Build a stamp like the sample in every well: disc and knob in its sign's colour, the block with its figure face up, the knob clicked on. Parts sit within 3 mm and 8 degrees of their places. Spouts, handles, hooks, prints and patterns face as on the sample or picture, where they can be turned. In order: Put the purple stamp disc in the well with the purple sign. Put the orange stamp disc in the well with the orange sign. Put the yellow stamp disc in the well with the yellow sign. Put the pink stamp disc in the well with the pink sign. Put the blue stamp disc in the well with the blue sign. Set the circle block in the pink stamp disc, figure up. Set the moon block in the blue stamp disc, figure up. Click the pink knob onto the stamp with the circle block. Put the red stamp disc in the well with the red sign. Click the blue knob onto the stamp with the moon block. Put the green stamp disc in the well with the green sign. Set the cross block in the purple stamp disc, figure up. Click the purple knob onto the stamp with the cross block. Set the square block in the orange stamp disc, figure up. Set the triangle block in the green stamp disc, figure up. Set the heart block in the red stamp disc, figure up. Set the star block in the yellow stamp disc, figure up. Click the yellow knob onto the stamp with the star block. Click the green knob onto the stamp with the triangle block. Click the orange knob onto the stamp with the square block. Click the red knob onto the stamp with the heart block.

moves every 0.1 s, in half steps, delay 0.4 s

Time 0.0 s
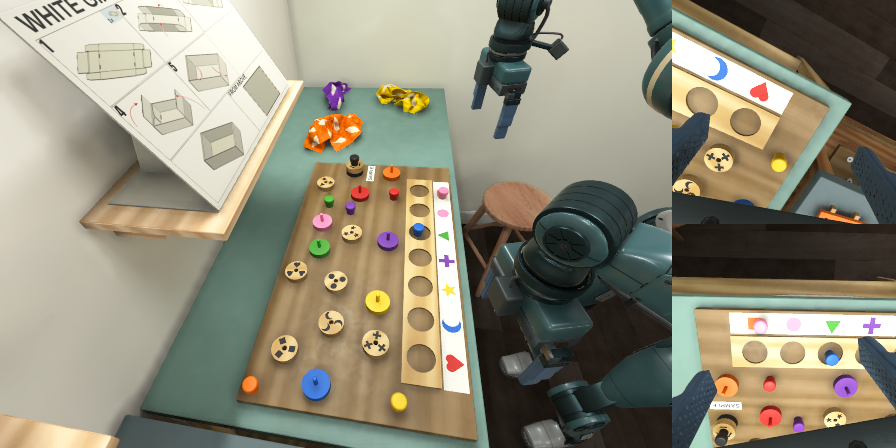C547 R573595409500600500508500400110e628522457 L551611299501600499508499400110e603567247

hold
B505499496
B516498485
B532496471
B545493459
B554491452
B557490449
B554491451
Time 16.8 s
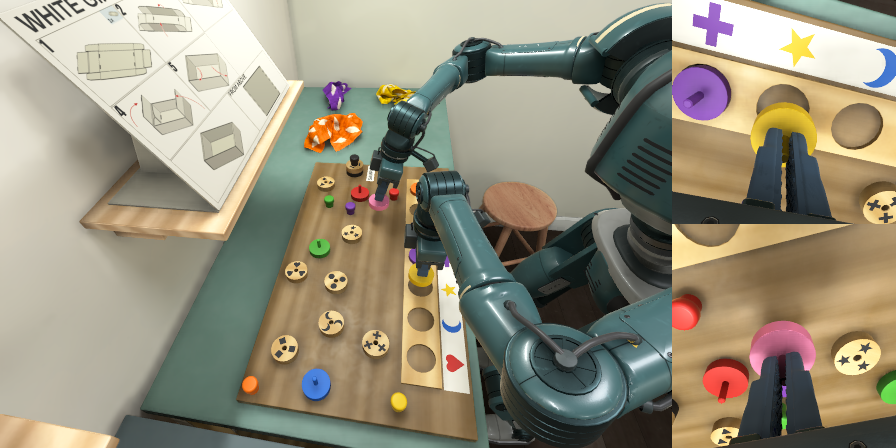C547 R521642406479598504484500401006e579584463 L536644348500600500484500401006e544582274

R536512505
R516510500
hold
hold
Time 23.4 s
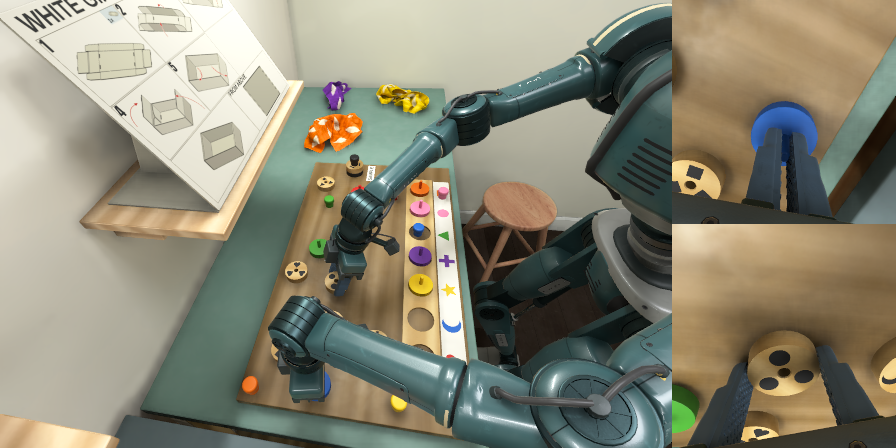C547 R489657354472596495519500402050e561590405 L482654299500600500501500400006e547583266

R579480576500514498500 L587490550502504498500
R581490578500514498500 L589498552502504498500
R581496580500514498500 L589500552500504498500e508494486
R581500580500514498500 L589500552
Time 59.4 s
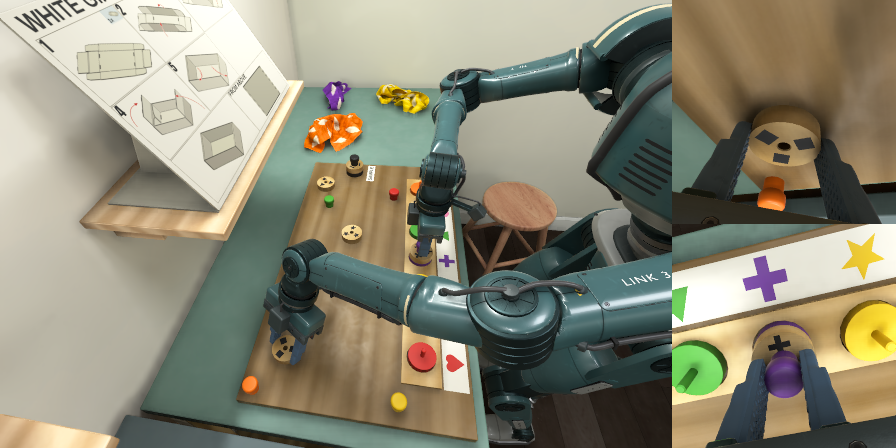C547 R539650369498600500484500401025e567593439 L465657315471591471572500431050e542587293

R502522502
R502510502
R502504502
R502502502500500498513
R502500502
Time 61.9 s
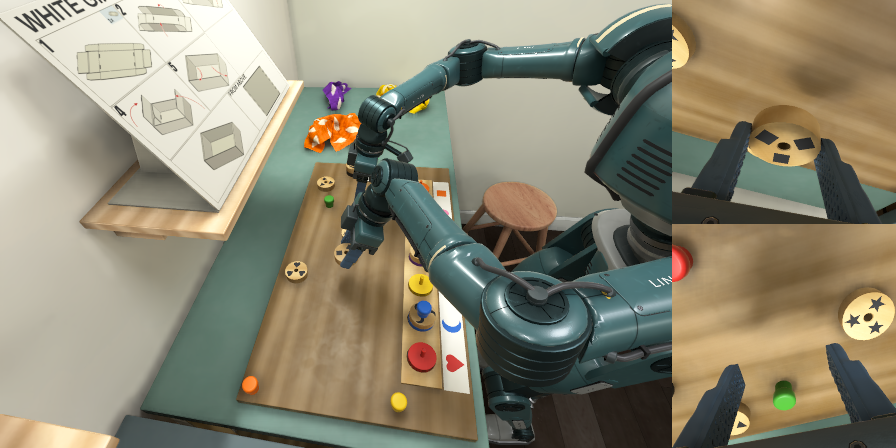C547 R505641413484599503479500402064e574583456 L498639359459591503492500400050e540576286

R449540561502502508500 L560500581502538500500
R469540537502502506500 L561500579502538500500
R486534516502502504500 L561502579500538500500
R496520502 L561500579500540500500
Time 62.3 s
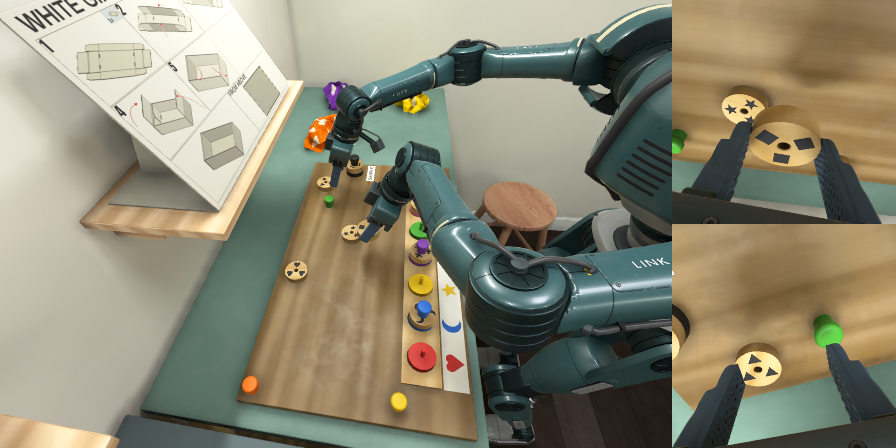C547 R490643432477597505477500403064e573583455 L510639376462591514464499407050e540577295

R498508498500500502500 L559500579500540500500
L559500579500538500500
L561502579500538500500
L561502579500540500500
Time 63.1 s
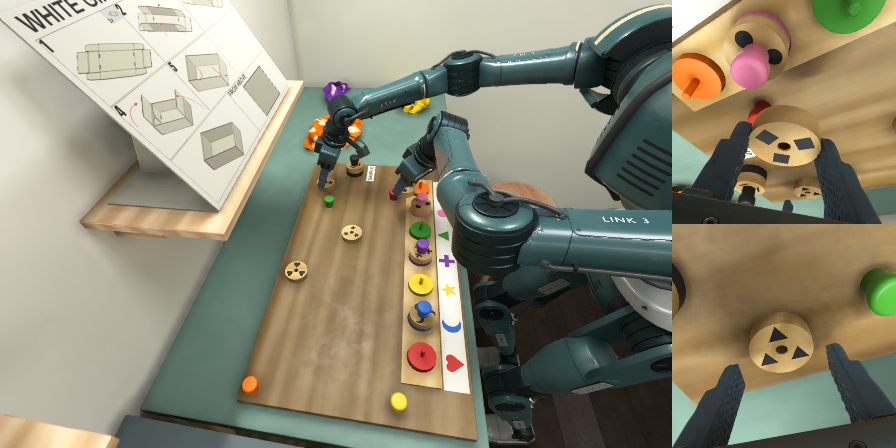C547 R482652441473596507476500403064e570587450 L536639410476591533419499441050e542578318

L516522518500514500500
L506514506
L500504502502502500500
hold
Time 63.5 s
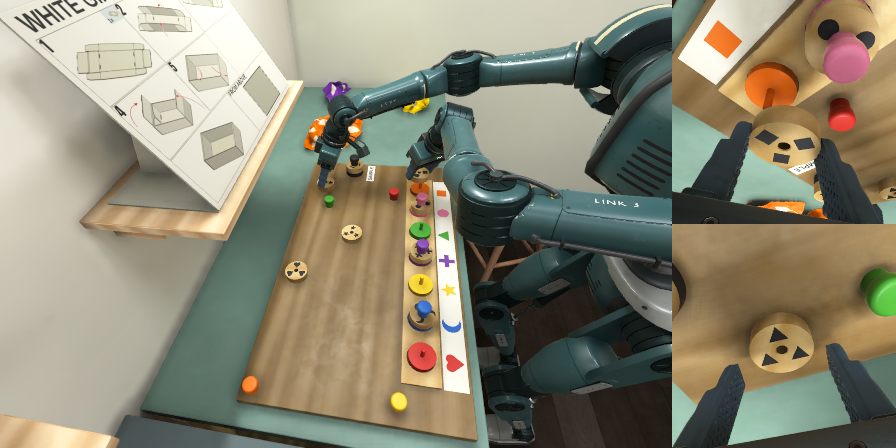C547 R482652441473596507476500403064e570587450 L547641425485591538407500464050e547580330

hold
hold
hold
L500500500498500500500
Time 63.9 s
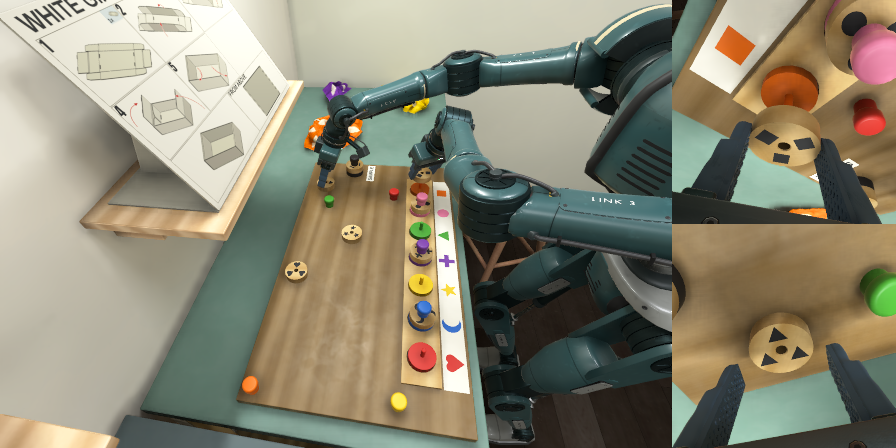C547 R482652441473596507476500403064e570587450 L549644428488591539404500471050e549582332

L502498500
hold
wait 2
R502512500 L500508500
R502524500 L502514498
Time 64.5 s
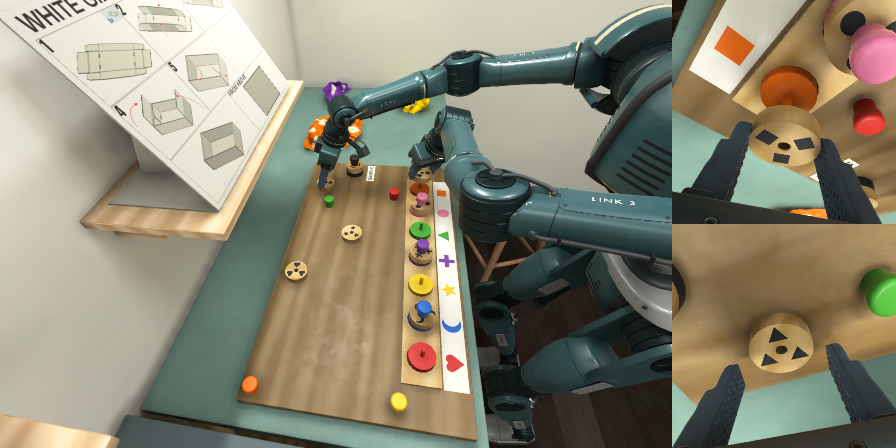C547 R482652441473596507476500403064e570587450 L549644428488591539404500471050e549582333

R502528500 L502518498
R500522500 L500518498
R500514500 L500518500
R500508500500500500460 L500518500
R500506500500500500460 L500520500
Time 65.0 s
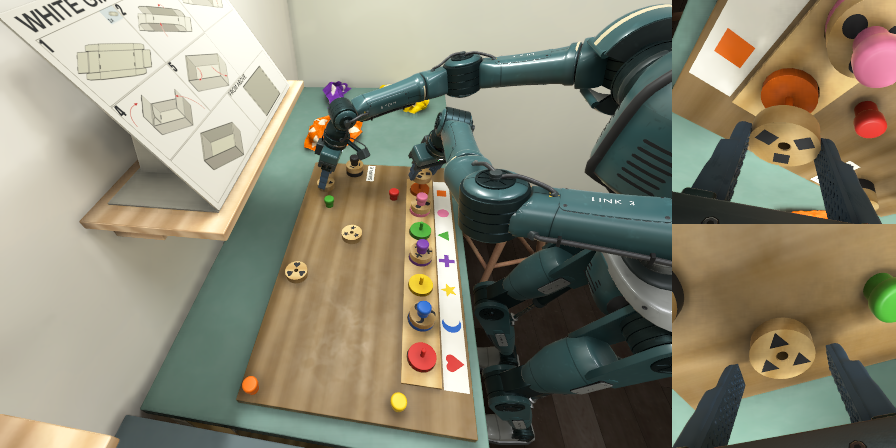C547 R483654441473596507476500403064e570588449 L549645428488591539404500471050e549582333

R500504500500500500460 L500522500
R500502500500500500460 L500520500
R500502500500500500490 L498516500
R500502500500500500490
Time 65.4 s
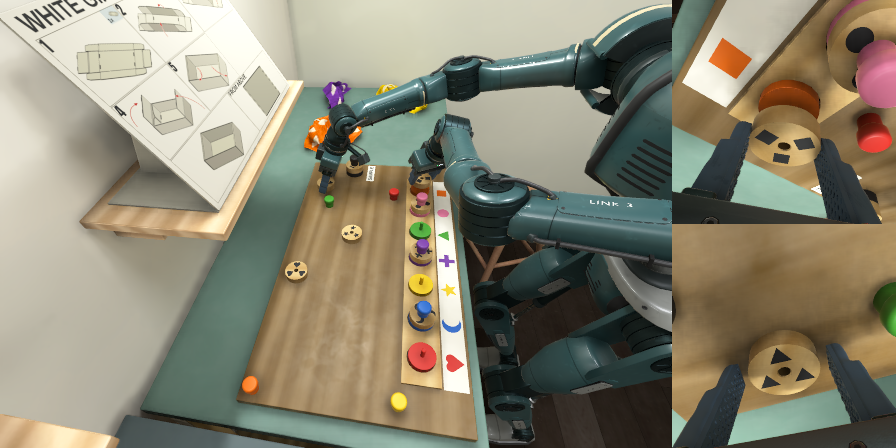C547 R483658441473596507476500403061e570589448 L550649427488591539404500471050e549584333

R500502500500500500490 L500502500
hold
hold
hold
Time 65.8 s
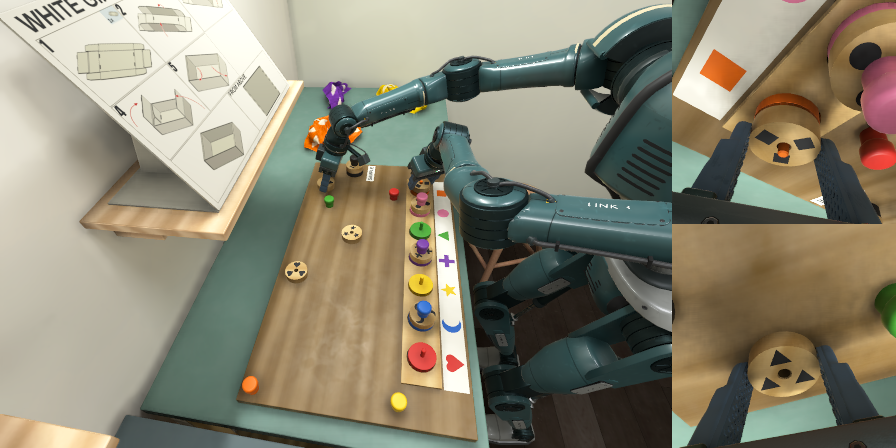C547 R483658441473596507476500403050e570590448 L549653427488591539404500471050e550586333

hold
L500498500500500500511
hold
L500498500
L498494500
L498480500500498500500
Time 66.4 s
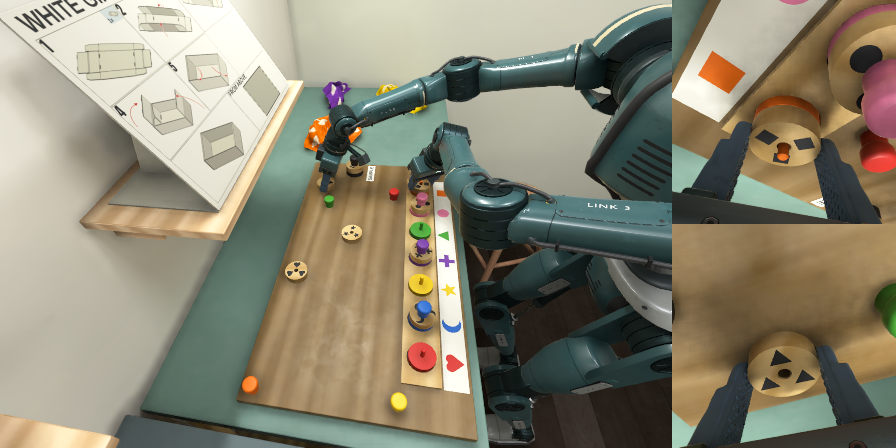C547 R483658441473596507476500403050e570590448 L549653427488591539404500471050e550586333

L492466494500494500503e492488490
L466460473500486500500
L437464451500478500500
L417476436500474500500
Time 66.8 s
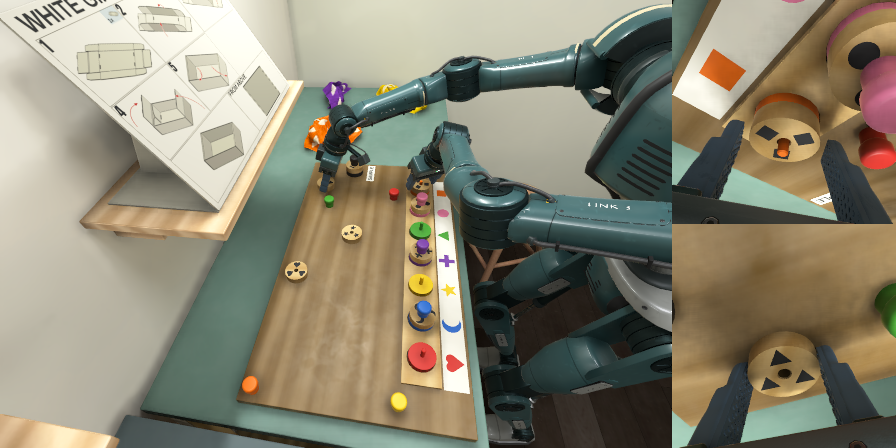C547 R483658441473596507476500403050e570590448 L549651427488591539405500470061e550585333

L413490430500474498500
L411498428500474500500
R500498500 L409500428500472500500
R502482498 L411502430500472500500
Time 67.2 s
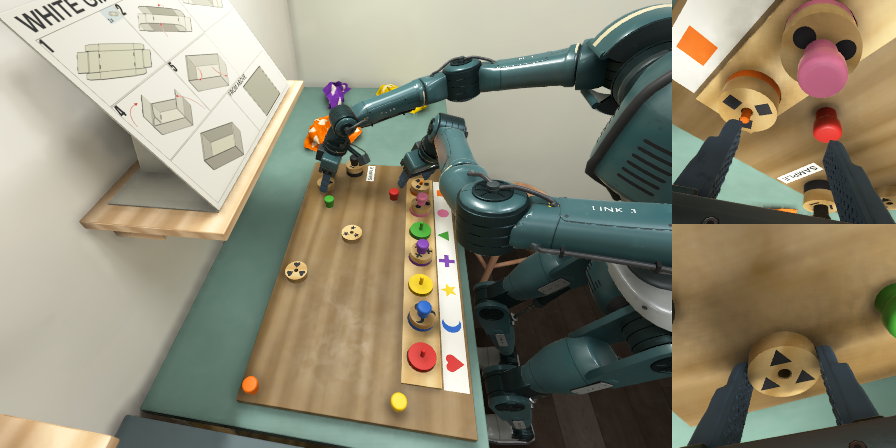C547 R483658441473596507476500403050e570590448 L540644420483591537409500459064e546582327

R506462496 L409500430500472500500
R522442480500498500500 L411500430500472500500
R545432461 L409500428500472500500
R565444445500498500500 L413500430500474500500
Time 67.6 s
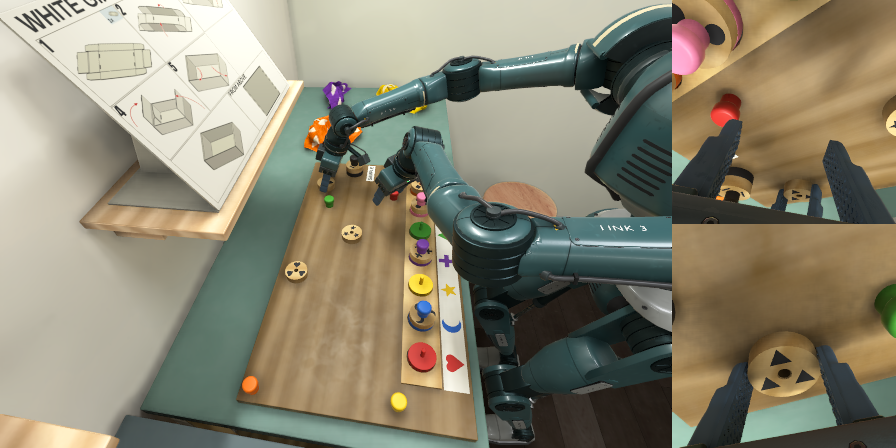C547 R483658441473596507476500403050e570590448 L521644405476591533419500442064e542580315

R577462435 L411500430500474500500
R583480428500498498500 L409500428500472500500
R585488426e524508522 L411500428500472500500
R585496426498496500500e520512516 L411504428500472500500
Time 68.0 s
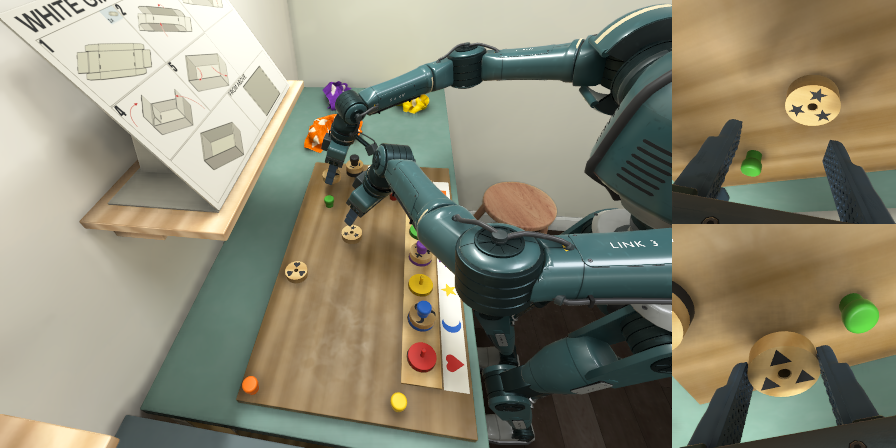C547 R489646435472596507477500403050e574585455 L502644390470591528432500427064e540580305

R585500426 L413510432498474502500
R585500426 L421520438498476502500
R585500426500498498500 L435528447500478500500
R585502428 L459530465500482500500
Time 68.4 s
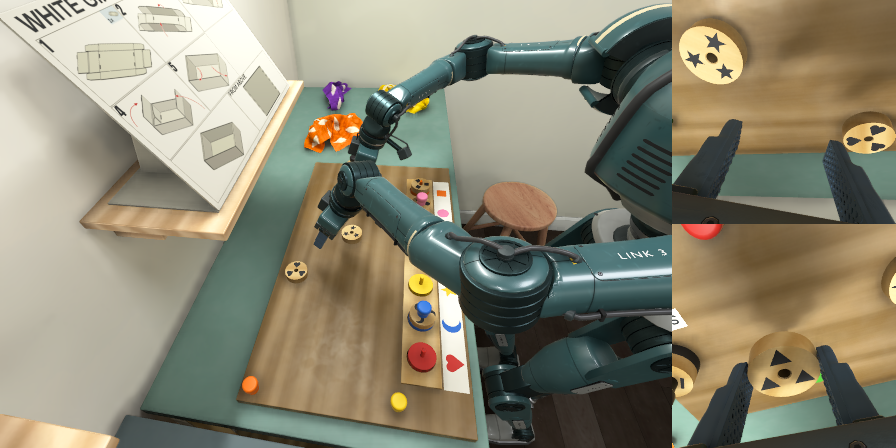C547 R507642420473596507478501402050e580584463 L484644375466591521448501414064e540580300

R583502430500498498500 L478528484500488500500
R575502433 L494518496
R565504443498498500500 L498506500
R547508459 L500500500500500502500
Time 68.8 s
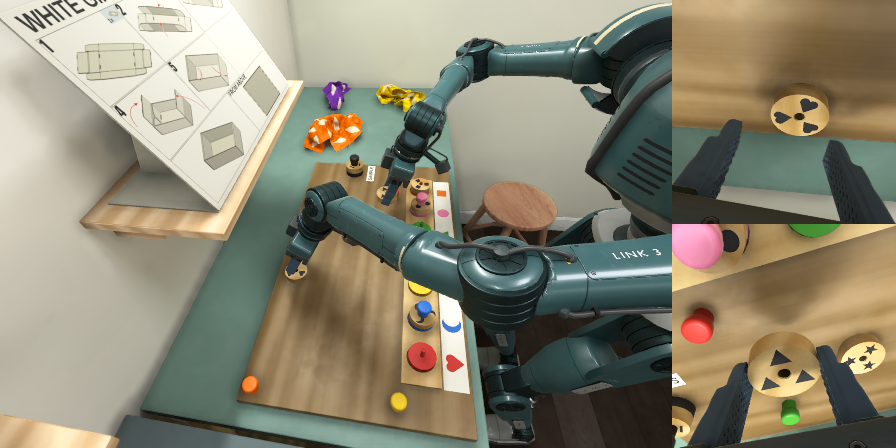C547 R525642404472596506480500402050e581586464 L468648362463592515464500407064e540582301

R526512476500498498500
R510508490
R502504498
hold
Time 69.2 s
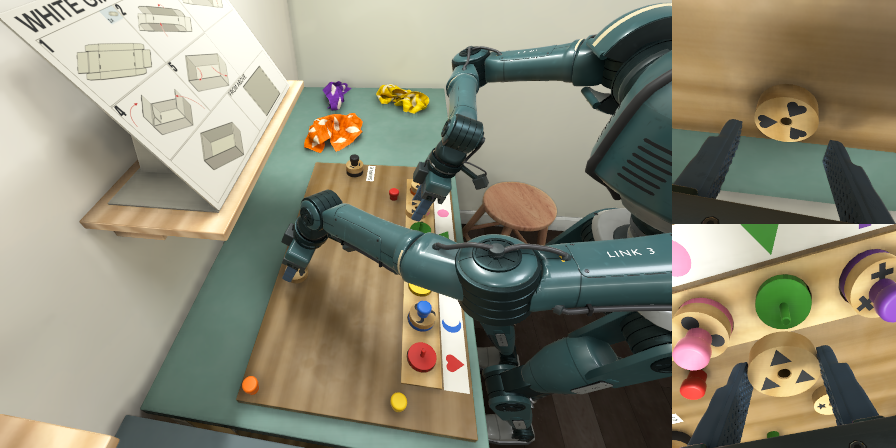C547 R540642391472596505481500402050e579589460 L466652361462592513467500406064e541584304

hold
R502512500 L500512500
R504522502 L500524500
R504524502 L500528500
R502518500 L500522500
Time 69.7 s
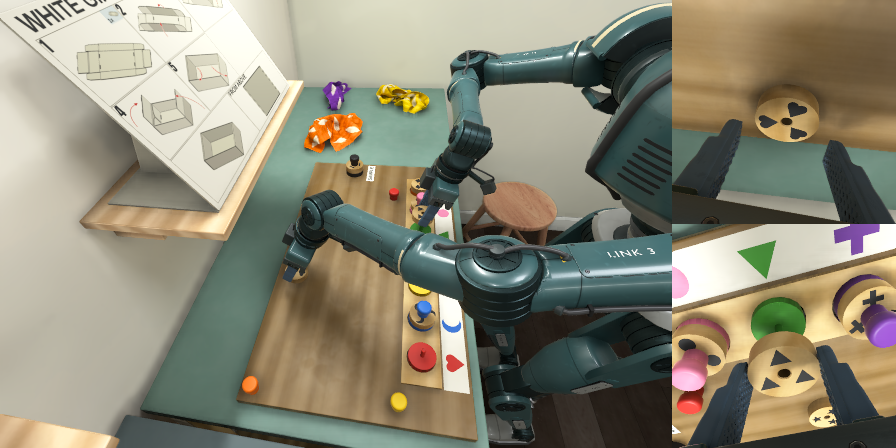C547 R542644389473596505482500402050e578590459 L467652361461591513467500406064e541584304

R500516500 L500514500
R500518500 L500510500500500500460
R500522500 L500506500500500500460
R500522500 L500504500500500500460
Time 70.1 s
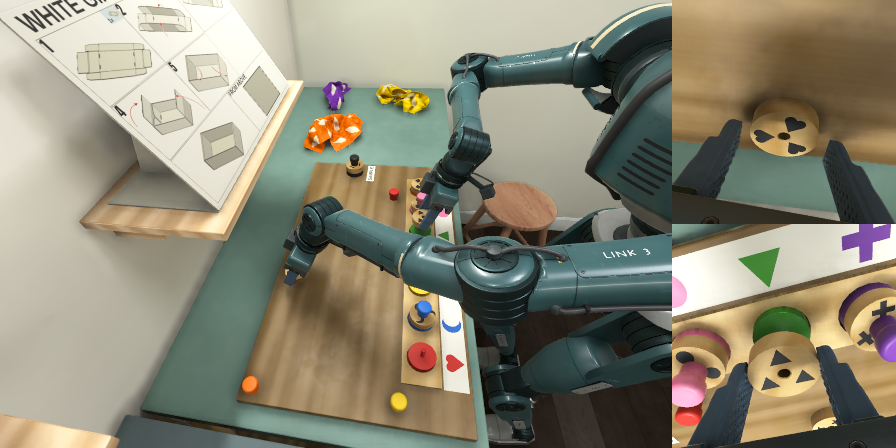C547 R543648390473596506482501402050e579592459 L467656361462591513467500406064e541586305

R500518500
R500514500
R500508500 L500500500500500500460
L500500500500500500460
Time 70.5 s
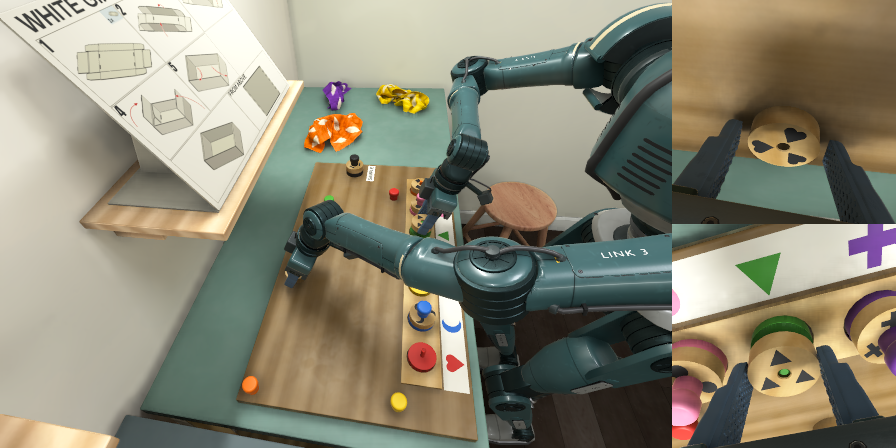C547 R543652390473596506482501402050e579593458 L467658361462591513467500406064e542587306

L500500500500500500490
L500500500500500500490
L500500500500500500490
hold
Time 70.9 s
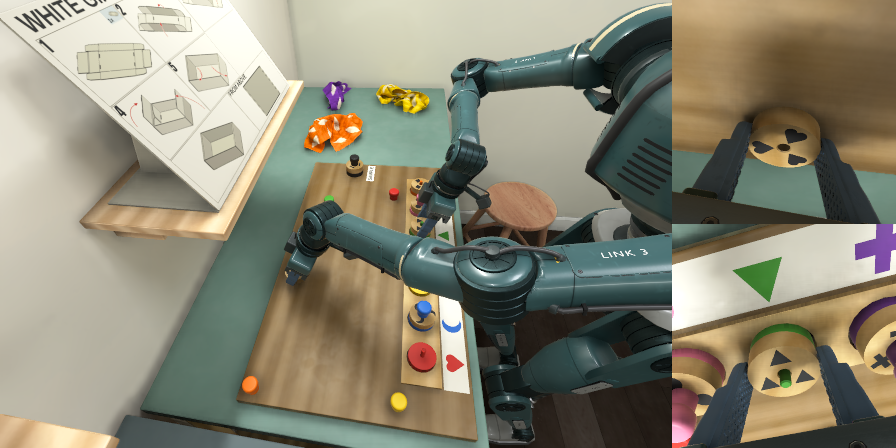C547 R543654390473596506482501402050e580595458 L467658361461591513467500406049e542587306

hold
R500500498500500500510 L502480498500498500500
R500498498 L506460494500496500500
L526440478500492500500
R500494500 L549436461500488500500
R498482500500502500500 L569448443500486498500e502468394
R488470502498504498500 L581466434500484498500
R456474501498510492500 L585482428500484498500
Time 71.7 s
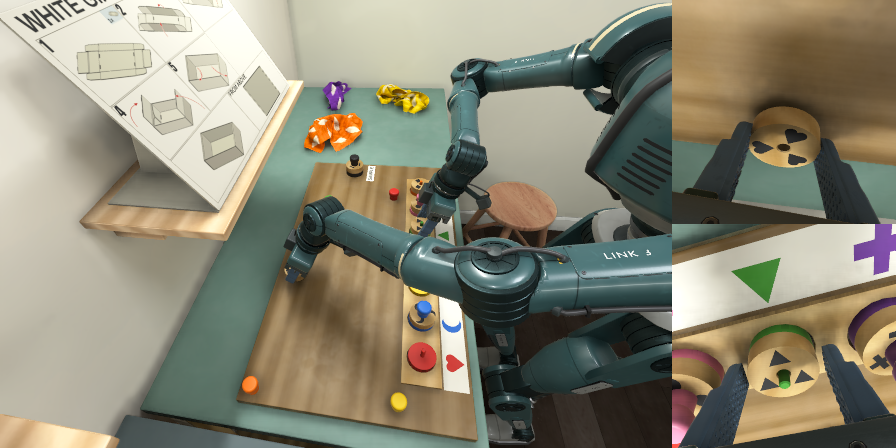C547 R543654390473596506482501402060e579595458 L467654360461591513468500405048e541585303

R422482503496516486504 L587490426500484500500
R404492500496520482500 L587498426500484498500
R400496500494520482500 L587502426500484498500
R400500500494520484500 L589502426498484498500
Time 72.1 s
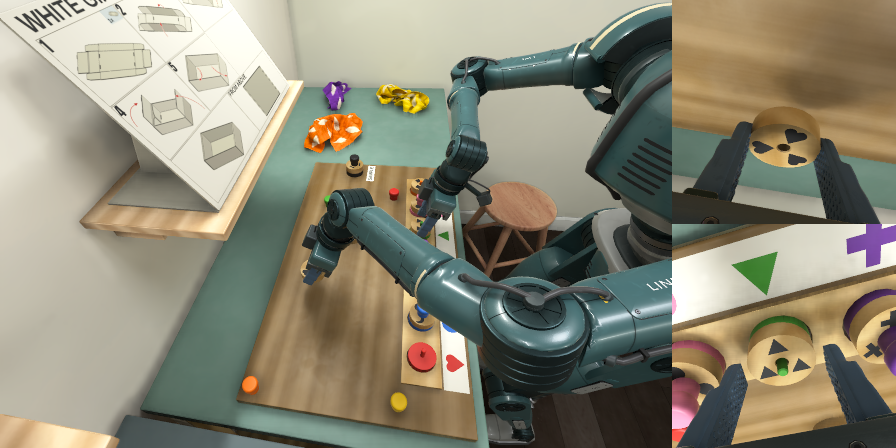C547 R542651390473596505481500402060e579593458 L480643350460591509478500402048e541578282

R400502500494520486500 L589502426498484498500
R408508500494518486500 L587504426500486498500
R420516502494516488500 L587504428500486500500
R446520501496512492500 L581504434500486500500
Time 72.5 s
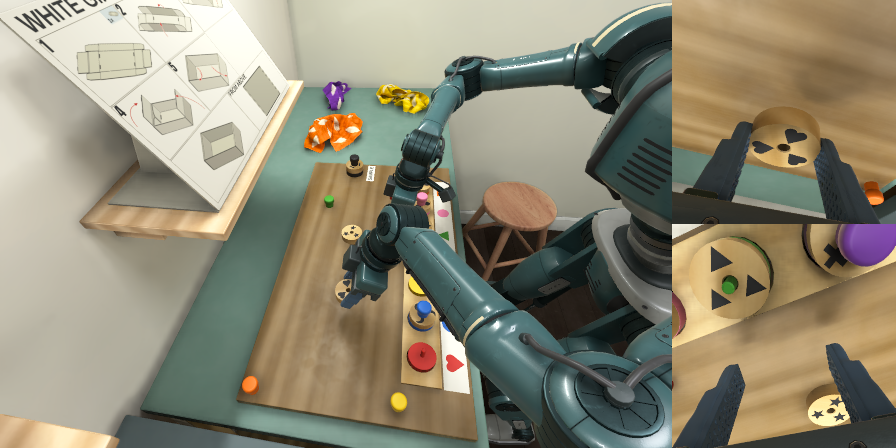C547 R523649390486599505468500405064e572590450 L499642334459591505489500401048e548576263

R472520501496508496500 L569504443500486498500
R488514502 L551510459498490498500
R496506502500502500500 L530514475498494500500
L512510488
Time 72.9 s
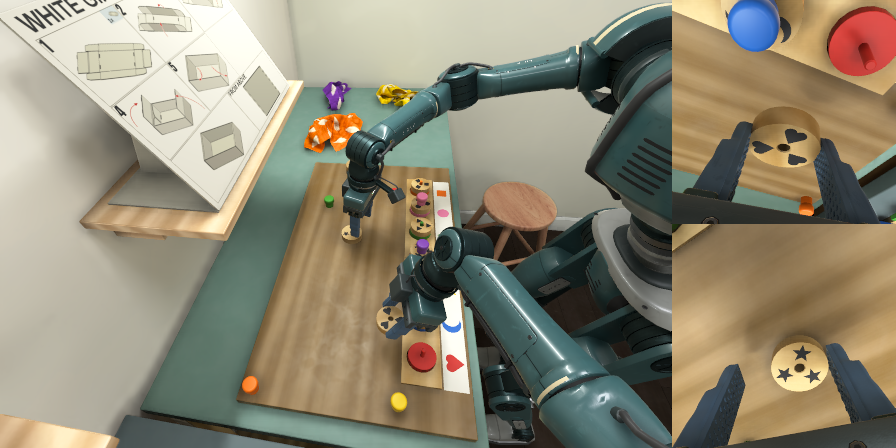C547 R504650390498600502455500411064e564589435 L518642319459591500500500400048e558576247

hold
hold
hold
R500512500 L502508502
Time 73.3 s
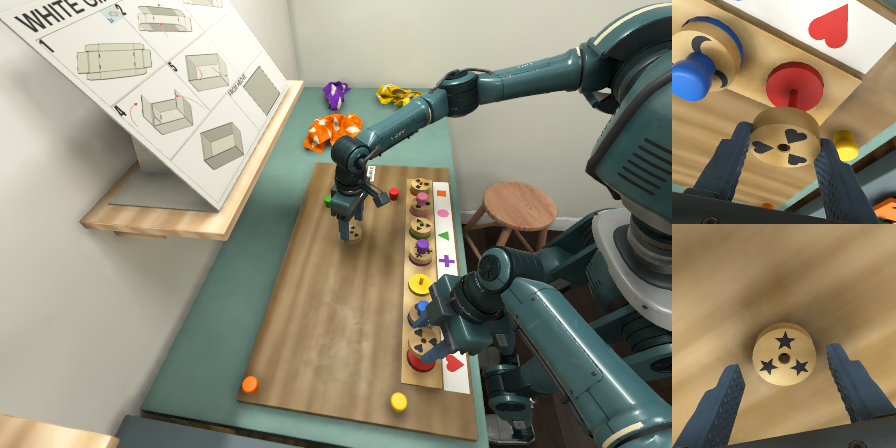C547 R500653390500600500451500413064e563590430 L529644309459591496508500400048e566576239

R500524498 L502516502
R500528498 L502520500
R500522498 L500518500
R500514500 L500518500
R500508500500500500460 L500518500
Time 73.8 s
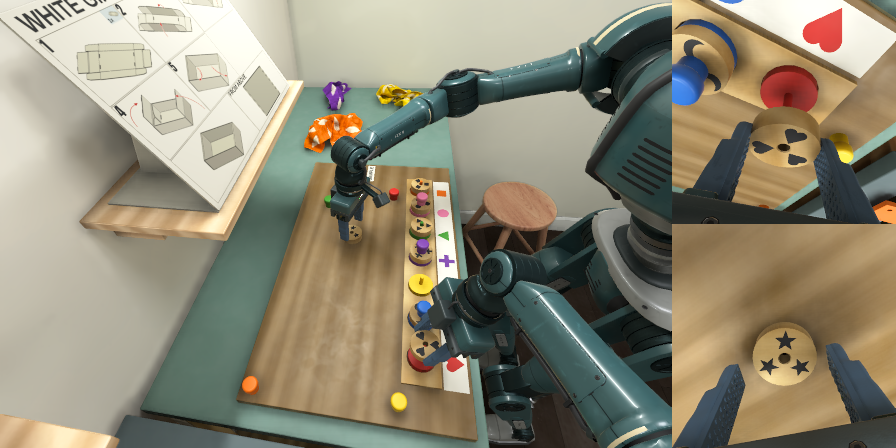C547 R500653390500600500451500413064e563590430 L530644309459591497508500400048e566577240

R500506500500500500460 L500520500
R500504500500500500460 L500522500
R500502500500500500460 L500520500
R500502500500500500490 L498516500
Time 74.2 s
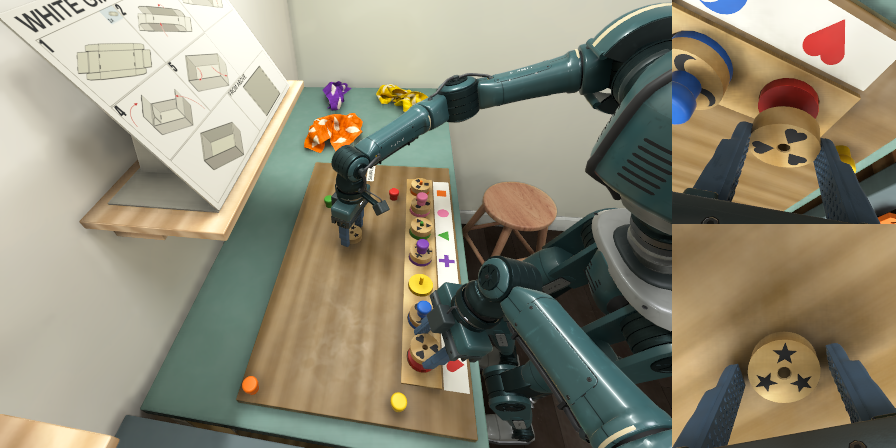C547 R500658390500600500451500413064e563592429 L530648310459591497508500400048e566578240

R500502500500500500490
R500502500500500500490 L500502500
hold
hold
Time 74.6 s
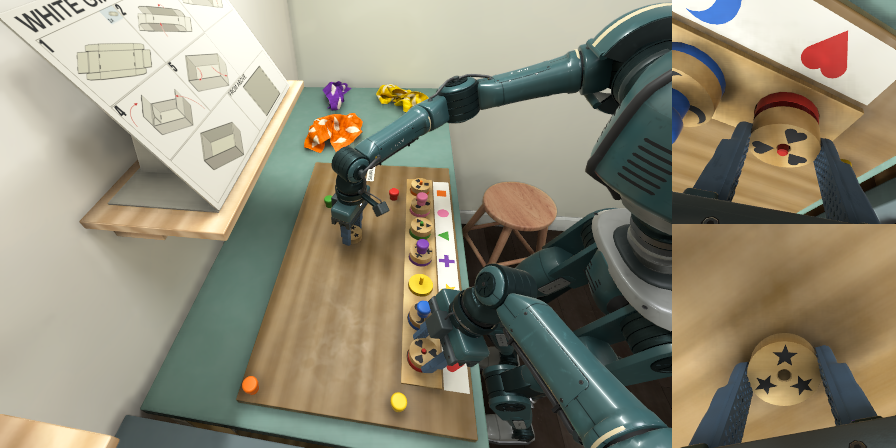C547 R500659390500600500451500413049e563592429 L530653309459591496508500400048e565580241

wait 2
R502484500500498500500 L500500500500500500512
R506464496500492500500 L500498500
R518442478500484500500
R537432457500476500500 L500494500
R555442439500472500500 L500482500
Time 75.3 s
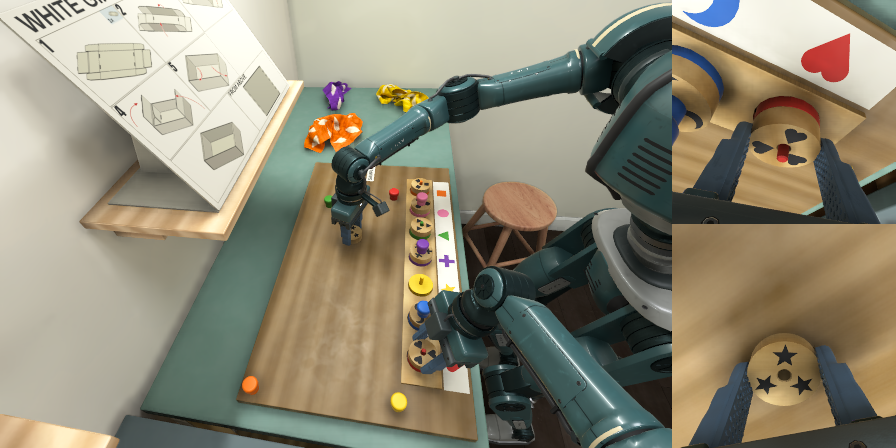C547 R500659390500600500452500413049e563592429 L530654309459591497508500400048e565581241

R567462429500470500500e498498500 L498470498500502498500
R572478421500468500500e498506488 L490466486500506490500e508470486
R574486417500468500500 L481466470500510480480
R574494417500470498500 L473478457500514474500
